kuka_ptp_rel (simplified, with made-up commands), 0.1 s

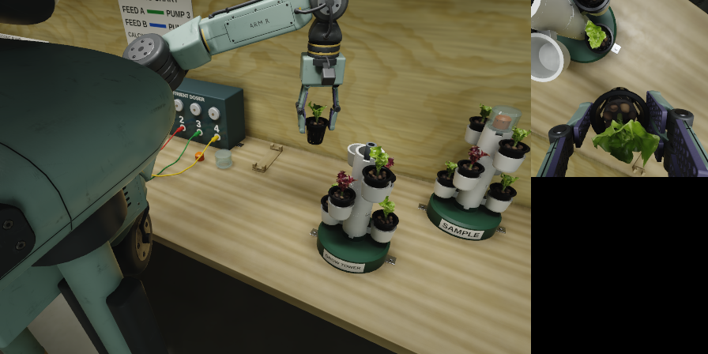R joints -22 117 72 89 -119 -106 -96, 646 -236 283, -1 0 -100, -35 94 0, 55. Torso joints 598. Base. Camera -35 -355 606, 77 28 -57, 33 -94 -1

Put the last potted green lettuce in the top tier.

PTP_REL {A1 3.87, A2 0.60, A3 0.92, A4 -3.05, A5 0.22, A6 -0.61, A7 -0.80}
GRIP(52.4)
